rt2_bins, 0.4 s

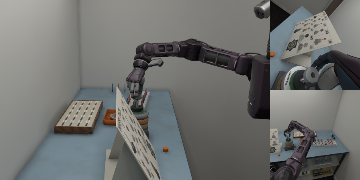R 575 -28 1097, 1 0 -100, 26 97 0, 33, tips 13 16 104, 20 61 106, 5 62 106, -8 36 47, -18 35 43. Base. Camera 385 1322 1492, 14 -95 -26, -99 -15 2

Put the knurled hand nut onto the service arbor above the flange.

0 129 128 124 129 128 128 197 128 128 128 128 128 128 128 128 128 128 128 128 128 128 128 128 128 128
